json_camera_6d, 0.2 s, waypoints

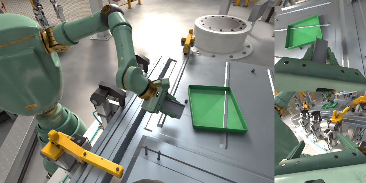R -558 124 484, 85 -6 52, 44 63 -64, 110. L 137 65 583, 77 51 39, -41 86 -30, 40. Camera 1519, -5 -73 -68
{"right": {"position": [-0.558, 0.124, 0.484], "rotation": [0.284, -0.774, -0.565, 0.437, 0.629, -0.643], "gripper": 0.110}, "left": {"position": [0.137, 0.065, 0.583], "rotation": [0.490, -0.070, -0.869, -0.413, 0.859, -0.302], "gripper": 0.040}}

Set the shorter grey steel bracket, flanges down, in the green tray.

{"right": {"position": [-0.557, 0.124, 0.484], "rotation": [0.285, -0.774, -0.565, 0.437, 0.630, -0.642], "gripper": 0.110}, "left": {"position": [0.137, 0.061, 0.581], "rotation": [0.492, -0.070, -0.868, -0.413, 0.859, -0.303], "gripper": 0.029}}
